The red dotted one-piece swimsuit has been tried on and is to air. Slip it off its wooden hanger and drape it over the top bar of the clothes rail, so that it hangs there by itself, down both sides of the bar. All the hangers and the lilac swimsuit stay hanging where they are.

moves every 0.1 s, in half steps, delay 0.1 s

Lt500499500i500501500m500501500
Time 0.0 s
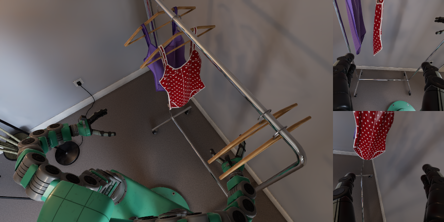C563 R541761332491538592588460525126t500425646i512574647m488574647e503695246 L399761365585537538545486412126t500575645i512426647m488426647e360696293

R504516515499498496500t500506500i500494500m500494500 L507496505501502502500t500494500i500506500m500506500
R509538536495494488500t500512500i500489500m500489500 L516490516504504505500t500488500i500512500m500512500
R513562557493490482500t500511500i500489500m500489500 L526484525506506508500t500488500i500512500m500512500
R514578569491490479500t500509499i500490499m500490499 L533482533509508511500t500490500i500511500m500511500
R509588573486490477500t500506500i500496500m500496500e577534540 L534482534510510509500t500493500i500511500m500511500
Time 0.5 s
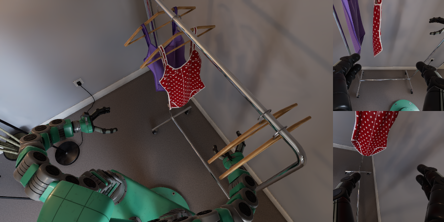C563 R544773343490542590581451532106t500438646i512561647m488561647e517700249 L404758370585540535541492409105t500562646i512440647m488440647e361695296

R503594573484492477500i500496500m500496500e572538549 L537482535510510509500t500495500i500511500m500511500
R498594569484494477500t500499501i500497501m500497501e567544549 L535480533510510509500t500495500i500511500m500511500
R494598565482494478500t500509502i500488501m500488501 L535478536510508509500t500494500i500510500m500510500
R490600560479496481500t500501500i500499500m500499500 L534480537510508509500t500493500i500504500m500504500
R488602557476498484500t500507500i500496500m500496500 L535482536510508509500t500492500i500504500m500504500
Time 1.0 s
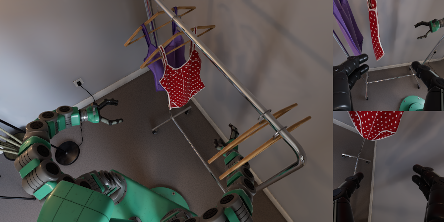C563 R544796359491555583569444545092t500444647i512553648m488553648e534709259 L412754378584544531533503406083t500554646i512454647m488454647e362692301

R483602551474502488500t500497498i500505499m500505499 L537482532509506508500i500500499m500500499
R480604545471504490500 L538478530509504508500t500496500i500507500m500507500
R474604540467508498500e533568577 L537476529508498504500t500501500i500502500m500502500
R467598538467514507500e513554593 L537478529507492502500t500497499i500501500m500501500e528492500
R457588536467520514500e498542598 L537478526503488500500t500495500i500503500m500503500e533494493
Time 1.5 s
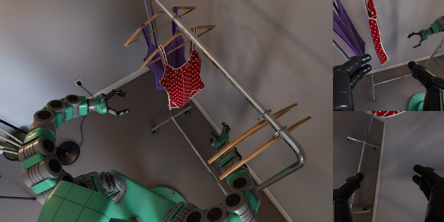C563 R538827372495576565569456557097t500442645i512556647m488556647e548729282 L423748388582547532530512405072t500547646i512458647m488458647e368689307

R453570537471522519500e498546582 L536478522502484499500t500486499i500510499m500510499e531494484
R447558536474524522500e496550571 L532480520502482496500t500499500i500501500m500501500e526498478
R437550540475526523500e486546574 L528482515501480494500i500496500m500496500
R430544540477526519500e467530582 L523486512499482496500
R430540540480522514500 L520488509499484496500
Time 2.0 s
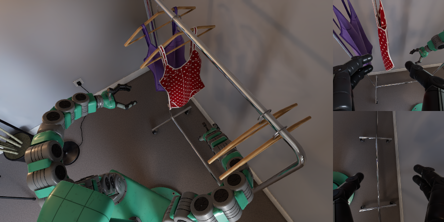C563 R523843381490588547586484548098t500442645i512557647m488557647e546742302 L431743393577545544544511411067t500543646i512459647m488459647e376688303

R427538540481520508500e450522583 L519488507499484496500
R417542541478520502500e427514597 L516486507499484496500
R411548540478522495500 L518488506501484494500
R404550538480524485500 L519490507501482494500
R407544536484526477500 L521490506498482494500
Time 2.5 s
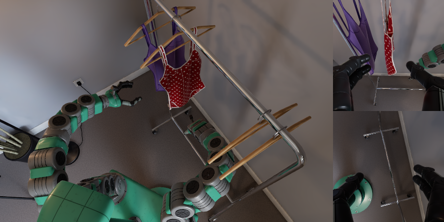C563 R501855391497595530594493533098t500442645i512557647m488557647e525746329 L436739395572542555557508418070t500544646i512457646m488457646e380688298

R418532532490526469500 L518488509498482494500
R426522530496526467500 L518488506501484494500
R438510528505526465500 L519488507501482494500
R448504525513526466500 L521486506499482493500
R455498524518524469500 L519486507501482494500
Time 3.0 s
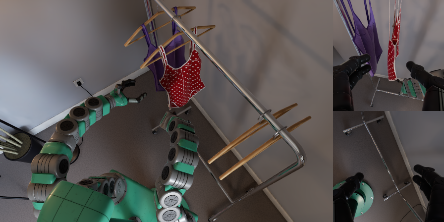C563 R485861397526593525594470513098t500442645i512557647m488557647e491745346 L441737397566540564569504427070t500544646i512457646m488457646e382689294

R460492523523522471500 L519486505501482494500
R465488521525522474500e368514511 L521486506501482494500
R467488520529520476500e379518505 L519488507502482493500
R471484519532520479500e394522497 L520488509502482493500
R474482516533518480500 L522488508502482493500
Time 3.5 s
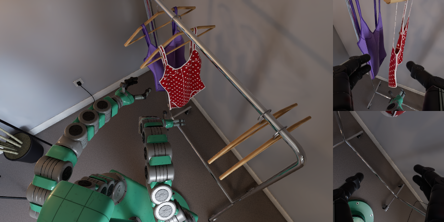C563 R476857404554575537584448482098t500442645i512557647m488557647e452750350 L446733400556535575580499440070t500544646i512457646m488457646e387689291

R477482514536516483500 L522486508502482493500
R477484514537514485500 L522486505502482493500
R482482513538514489500 L524484506502482493500
R482480513539512491500 L527484504505482493500
R482480510540510492500 L527482504506482492500
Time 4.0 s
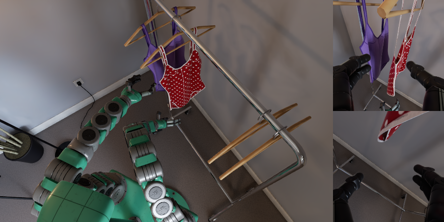C563 R471852408567554550574450454098t500442645i512557647m488557647e432757348 L452729402545531584589495454070t500544646i512457646m488457646e398690287

R484480508540508492500 L528482503506484492500
R485484507539506496500 L530480498509488492500
R488484507537504498500 L530480496512492493500
R490482506538504499500 L528484493513496494500
R488482505540502501500 L531482490517500496500
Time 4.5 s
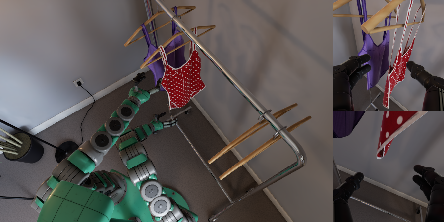C563 R468847410572534561570466437098t500442645i512557647m488557647e422764345 L459724402539522589592492461070t500544646i512457646m488457646e401691287

R488482505541500502500 L531482487517502496500
R491482502542498504500 L531480484517502496500
R492486499535498505500 L525482487517502496500
R494490499528498503500 L522488489515502496500
R497494500520498502500 L515494493509502498500
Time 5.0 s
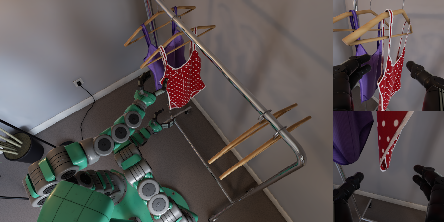C563 R465842411570514570571492430098t500442645i512557647m488557647e415772342 L466718398542507590591495458070t500544646i512457646m488457646e392690297

L506498498
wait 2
R500500500
Rt500502500 Lt500499500i500501500m500501500
R508500509t500508500i500495500m500495500 L504502507t500495500i500505500m500505500
R518502522 L507502520
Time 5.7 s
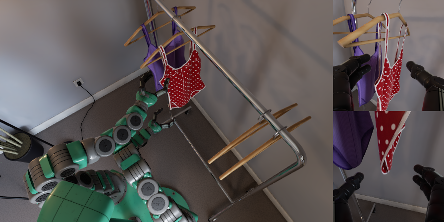C563 R465841411569510571572497430096t500443645i512557647m488557647e414774342 L467718398543504590590496458069t500544646i512458646m488458646e392691299

R529506535t500504500i500495500m500495500 L513502534t500495500i500505500m500505500
R538508546i500495500m500495500 L516502541t500495500i500505500m500505500
R544510552i500495500m500495500 L517502546t500495500i500505500m500505500
R542510554t500501500i500495500m500495500 L518502547t500495500i500505500m500505500
R542510554t500503500i500495500m500495500 L517504548t500495500i500505500m500505500
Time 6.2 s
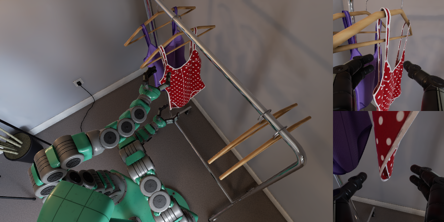C563 R473843421570510571571497430084t500448645i512550647m488550647e422777349 L471719407542505590591496458055t500537646i512464646m488464646e395690308

R544510552t500504500i500495500m500495500 L516504547t500495500i500505500m500505500
R537508545t500504500i500495500m500495500 L515504540t500495500i500505500m500505500
R525504534t500503500i500495500m500495500 L512504529t500495500i500505500m500505500
R514502520t500503500i500495500m500495500 L507502518t500495500i500505500m500505500
R506500508t500503500i500495500m500495500 Lt500495500i500505500m500505500
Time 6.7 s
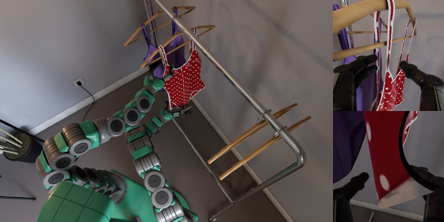C563 R483845433570510571571497430073t500453645i512543647m488543647e432780358 L475720418542505590591496458041t500530646i512471647m488471647e399691319

Rt500504500i500495500m500495500 Lt500495500i500505500m500505500
Rt500505500i500495500m500495500 Lt500495500i500505500m500505500
Rt500505500i500495500m500495500 L500500500t500495500i500505500m500505500
Rt500505500i500495500m500495500 Lt500495500i500505500m500505500
Rt500505500i500495500m500495500 Lt500495500i500505500m500505500
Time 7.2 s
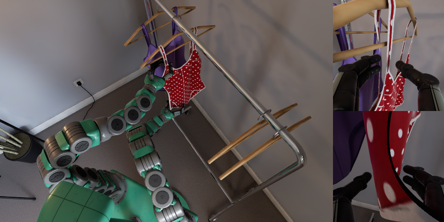C563 R483845434570510571572497430060t500459645i512536647m488536647e433781358 L475720419543505590590496458026t500522646i512478647m488478647e400691320

Rt500505500i500495500m500495500 Lt500495500i500505500m500505500
Rt500505500i500495500m500495500 Lt500495500i500505500m500505500
Rt500505500i500495500m500495500 Lt500495500i500505500m500505500
Rt500505500i500495500m500495500 Lt500495500i500505500m500505500
Rt500505500i500495500m500495500 Lt500495500i500505500m500505500
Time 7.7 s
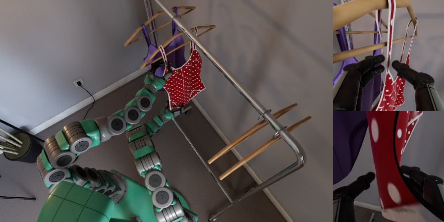C563 R483845434570510571572497430046t500466645i512529647m488529647e433781358 L475720419543504590590496458012t500515646i512485647m488486647e400691320

Rt500505500i500495500m500495500 Lt500495500i500505500m500505500
Rt500505500i500495500m500495500 Lt500495500i500505500m500505500
Rt500505500i500495500m500495500 Lt500495500i500505500m500505500
Rt500505500i500495500m500495500 Lt500495500i500505500m500505500
Rt500505500i500495500m500495500 Lt500494500i500506500m500506500
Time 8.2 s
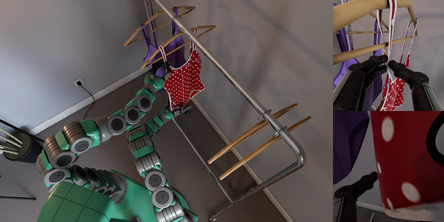C563 R483845434570510571572497430031t500473645i512522647m488521647e433781358 L475720419543504590590496458000t500508646i512492647m488492647e400691320

Rt500505500i500495500m500495500 Lt500494499i500507499m500506499
Rt500505500i500495500m500495500 Lt500495498i500504498m500504498
Rt500504500i500495500m500495500 Lt500484492i500513494m500513494
Rt500504500i500495500m500495500 Lt500475486i500520490m500520490
Rt500504500i500495500m500495500 Lt500471481i500523487m500524487
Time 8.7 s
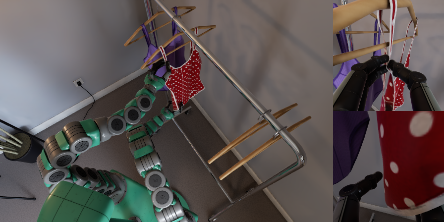C563 R483845434570510571572497430016t500481645i512514647m488514647e433781358 L475720419543504590590496458000t500505647i512495647m488495647e400691320

Rt500504500i500495500m500495500 Lt500472482
Rt500504500i500495500m500495500 Li500521488m500521488
Rt500504500i500495500m500495500 Lt500474483
R499498498t500504500i500494500m500495500 L495500497
R491496489497500503500t500505500i500494500m500494500 L476498484496500498500
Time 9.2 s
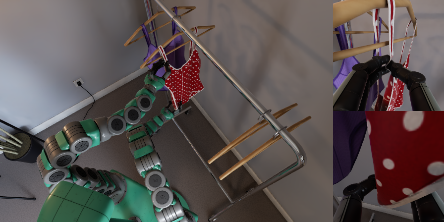C563 R483845434570510571572497430004t500486645i512508647m488507647e433781358 L475720419543504590590496458000t500503646i512497647m488497646e400691320

R482490481497500505500t500505500i500494500m500494500 L453498472492502496500
R475486474497500505500t500505500 L435500460488502495500
R473486468495500507500t500508497i500492497m500492497e474466472 L425502453485502494500e434494430
R472486463494500508500t500519491i500484492m500484492e474464469 L421502452485502494500e441494417
R474486462494502508500t500528484i500476487m500477487 L421504452483502496500e451496410
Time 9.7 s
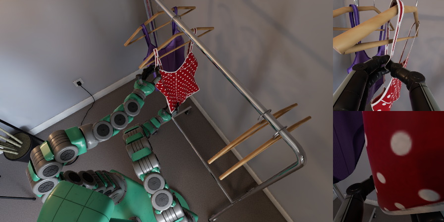C563 R478842428568516571572498431000t500488647i512504648m488504648e427772352 L460720409544510589589488457000t500501645i512496647m488498646e383690306

R477488460494504508500t500529483i500475486m500476486 L421512452481502503500
R478492458494506508500i500476486 L425522451479504509500m500519490
R482500453491508508500 L429534452477504516500
R483504449489508509500 L432544455478506521500
R485504448489508509500 L434550456476508525500
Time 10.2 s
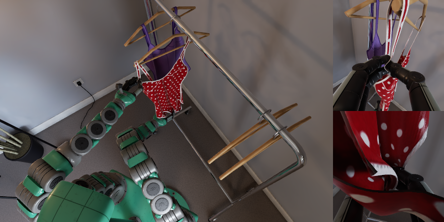C563 R472840417569524568570499429000t500488646i512503648m488504648e424765346 L442724397545524586589486457000t500501645i512496647m488499646e381691284

R486504452491508508500 L440548459478508524500
R489506462492508506500 L451536466481506518500
R494504474494506505500 L465524477485506513500t500477485
R498502488 L484514490
L496506498
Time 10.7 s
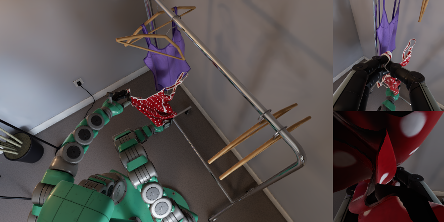C563 R469842405571534561566498425000t500488646i512503648m488504648e423759341 L428735387543545578589494455000t500501644i512496647m488499646e388692271

R500500500
hold
hold
L500500500
hold
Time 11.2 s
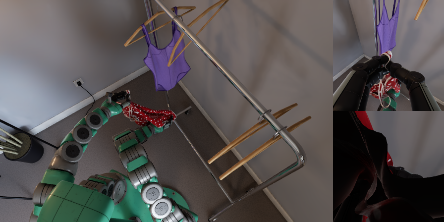C563 R469842405571534561566498425000t500488646i512503648m488505648e423759341 L428735387543546578589494454000t500500644i512496647m488499646e388692271

hold
hold
hold
hold
hold
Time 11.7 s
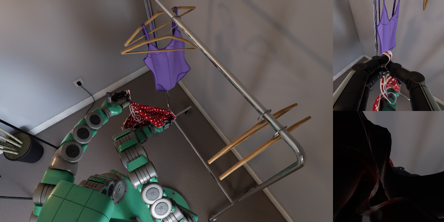C563 R469842405571534561566498425000t500488646i512503648m488505648e423759341 L428735387543546578589494454000t500500644i512496647m488499646e388692271

hold
hold
hold
hold
hold
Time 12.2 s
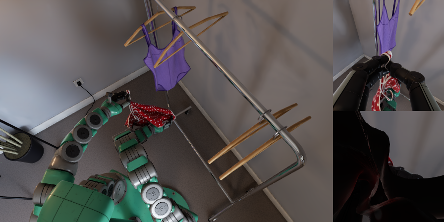C563 R469842405572534561566498425000t500488646i512503648m488505648e423759341 L428735387543546578589494454000t500500644i512496647m488499646e388692271

hold
hold
hold
hold
hold
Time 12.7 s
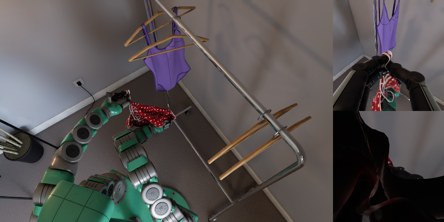C563 R469842405572534561566498425000t500488646i512503648m488505648e423759341 L428735387543546578589494454000t500500644i512496647m488499646e388692271

hold
hold
hold
hold
hold
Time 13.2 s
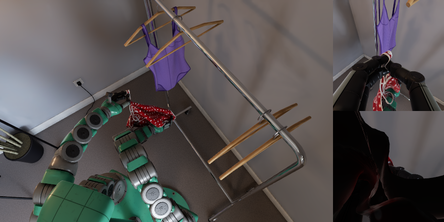C563 R469842405571534561566498425000t500488646i512503648m488505648e423759341 L428735387543546578589494454000t500500644i512496647m488499646e388692271

hold
hold
hold
hold
hold
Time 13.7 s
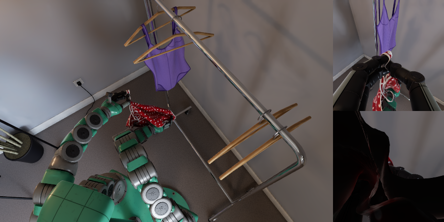C563 R469842405572534561566498425000t500488646i512503648m488505648e423759341 L428735387543546578589494454000t500500644i512496647m488499646e388692271

hold
hold
hold
hold
hold
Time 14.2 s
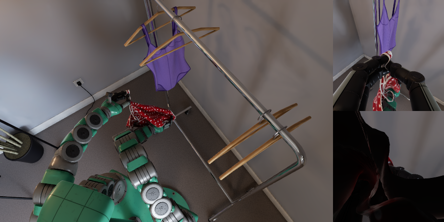C563 R469842405571534561566498425000t500488646i512503648m488505648e423759341 L428735387543546578589494454000t500500644i512496647m488499646e388692271

hold
hold
hold
hold
hold
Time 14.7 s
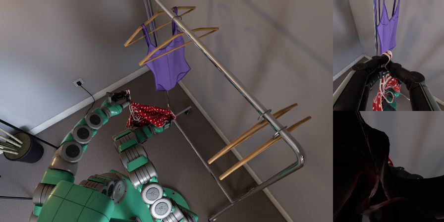C563 R469842405572534561566498425000t500488646i512503648m488505648e423759341 L428735387543546578589494454000t500500644i512496647m488499646e388692271

hold
hold
hold
hold
hold
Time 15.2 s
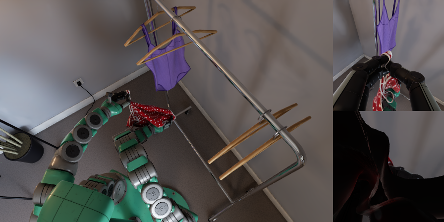C563 R469842405572534561566498425000t500488646i512503648m488505648e423759341 L428735387543546578589494454000t500500644i512496647m488499646e388692271

hold
hold
hold
hold
hold
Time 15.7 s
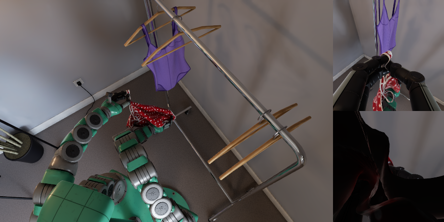C563 R469842405572534561566498425000t500488646i512503648m488505648e423759341 L428735387543546578589494454000t500500644i512496647m488499646e388692271

hold
hold
hold
hold
hold
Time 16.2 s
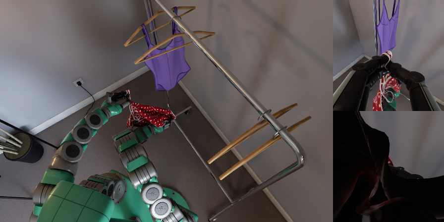C563 R469842405572534561566498425000t500488646i512503648m488505648e423759341 L428735387543546578589494454000t500500644i512496647m488499646e388692271

hold
hold
hold
hold
hold
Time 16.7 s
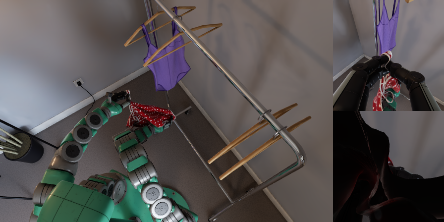C563 R469842405572534561566498425000t500488646i512503648m488505648e423759341 L428735387543546578589494454000t500500644i512496647m488499646e388692271

hold
hold
hold
hold
hold
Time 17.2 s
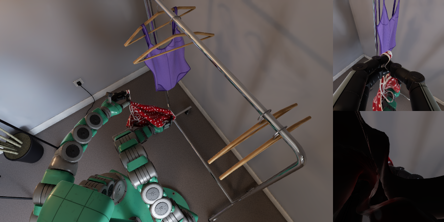C563 R469842405572534561566498425000t500488646i512503648m488505648e423759341 L428735387543546578589494454000t500500644i512496647m488499646e388692271

R511472485495498497500 L503488495503502500500
R523442468489494493500 L509474490506504498500
R531420459485492492500 L514462483507504496500
R536412452483494488500 L516458482507504496500
R539404450481494487500 L516456482510506497500
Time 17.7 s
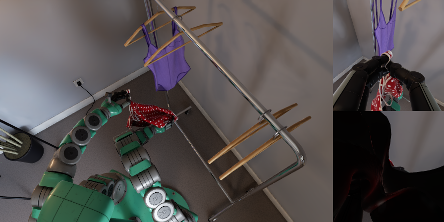C563 R473832400570535562569490428000t500488646i512503648m488505648e429748335 L430731385546543578588495452000t500500644i512496647m488499646e387692269

R537404448478492487500e551406434 L516456482510506497500
R537404448478492487500e552408428 L517456480509506495500
R537404448481494487500 L517456480509506495500
R539406447481494487500 L517458480510506494500
R537404448480492488500 L516458482510506494500
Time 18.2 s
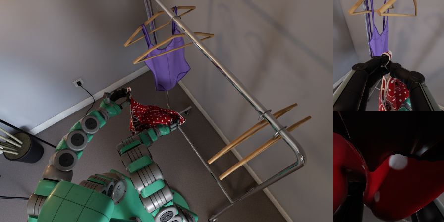C563 R484805384569538561572468438000t500488646i512503648m488504648e446719313 L435717380552534579584496447000t500500644i512496647m488499646e384692262

R539404450480492488500 L516456482509506495500
R537404448481492487500 L516456482509504495500
R537404448480492485500e568438412 L516458482509504495500
R537404448480492485500 L516456482510506494500
R540406448481492487500 L517456483510506494500
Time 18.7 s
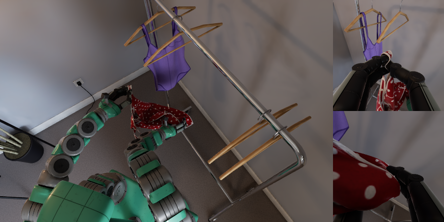C563 R493779371568541561572450452000t500488646i512503648m488504648e466701289 L439706375557525578581496442000t500500644i512496647m488499646e381692259

R539408450481492487500 L517456483509504495500
R531422456484492490500 L514464486507504496500
R523442468488494492500 L511472488507504496500
R516468482 L505486493
R505490493497500497500
